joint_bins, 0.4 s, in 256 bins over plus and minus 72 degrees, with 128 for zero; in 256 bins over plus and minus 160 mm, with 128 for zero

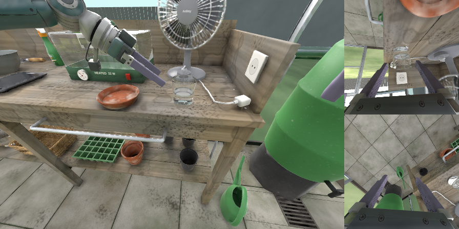R joints 89 5 -76 78 -94 104 -107, 349 5 191, 0 0 -100, 0 100 0, 80. L joints -38 58 36 106 93 -50 -40, 340 373 107, 68 -33 -66, 44 90 0, 80. Torso joints 627. Camera 153 67 244, 48 61 -63, 79 -62 0

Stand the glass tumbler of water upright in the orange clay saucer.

128 128 128 128 128 128 128 255 148 134 97 119 125 142 130 255 128
